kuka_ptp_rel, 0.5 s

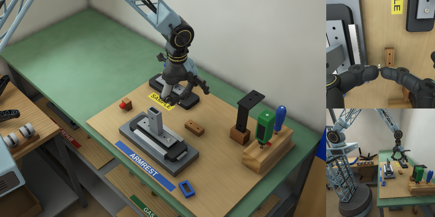R joints -6 45 -10 101 12 35 -14, 740 -11 990, 0 0 -100, 100 5 0, 3, tips 0 -16 159, 30 100 174, 0 10 161, -30 100 174. Torso joints 653. Camera 185 -782 1872, 38 61 -70, 81 -58 -6

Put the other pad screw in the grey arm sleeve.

PTP_REL {A1 -4.63, A2 -8.04, A3 0.56, A4 15.49, A5 0.15, A6 -7.47, A7 2.12}
GRIP(0.0)
SET_torso({t1 -1.0})
